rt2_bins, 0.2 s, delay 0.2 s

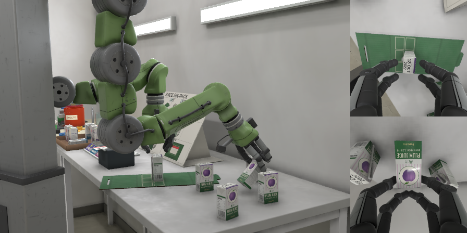R 461 -407 90, 47 -35 -81, 59 81 0, 42, tips 18 -29 147, 18 29 147, -18 6 146, -18 -6 146. L 380 -65 114, 0 0 -100, 68 -73 0, 44, tips 18 30 146, 18 -30 146, -18 -30 147, -18 30 146. Base. Camera -651 -881 387, 81 58 -13, 58 -82 -2

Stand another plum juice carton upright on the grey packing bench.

0 131 127 129 117 111 128 200 128 128 128 128 128 128 128 128 128 128 128 128 128 128 128 128 128 128 165 128 128 128 128 128 128 128 128 128 128 128 128 128 128 128
